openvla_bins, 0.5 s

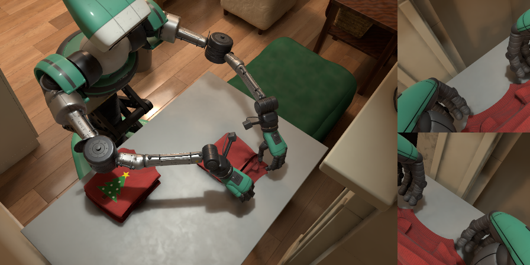R 146 188 1250, 7 40 91, 85 46 -26, 26, tips 15 26 124, 21 67 125, 4 68 125, -13 68 122, -28 70 110. L 240 111 1306, -21 66 72, -62 -67 42, 26, tips 15 -26 124, 21 -67 125, 4 -67 125, -13 -68 121, -27 -70 110. Base. Camera 1952, 5 -56 -83

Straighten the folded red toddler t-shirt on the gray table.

144 140 121 118 139 124 71 128 128 128 128 128 128 128 128 128 128 128 128 128 128 128 144 140 121 117 135 119 70 128 128 128 128 128 128 128 128 128 128 128 128 128 128 128 128 128 128
